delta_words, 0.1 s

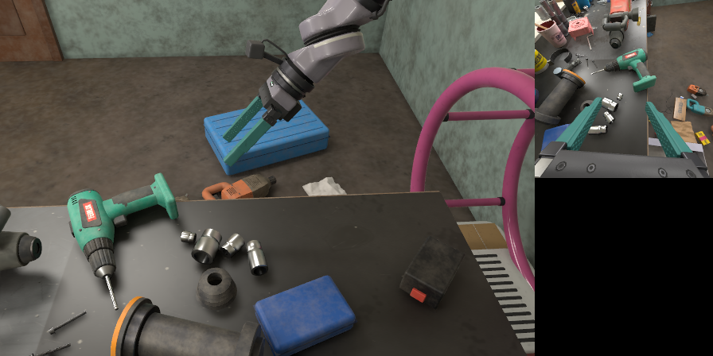R -58 448 572, -66 72 -22, -10 20 97, 80. Camera 1459, 1 68 74, 100 -1 0

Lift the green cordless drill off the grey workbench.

R left 55 down 18 away 21 tipaway 4 ccw 7 tipleft 2
